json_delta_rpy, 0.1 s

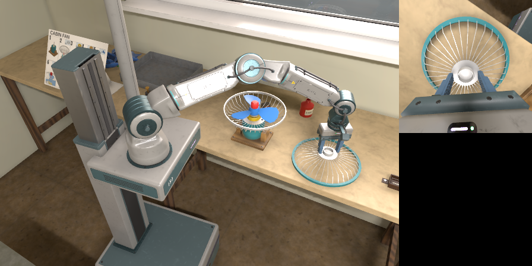R 661 322 836, -1 0 -100, -91 -43 1, 58. Base. Camera 583 -695 1753, -31 68 -66, 92 38 -5

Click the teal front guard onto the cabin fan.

{"arm": {"position": {"x": 0.4, "y": 0.0, "z": -0.2}}}
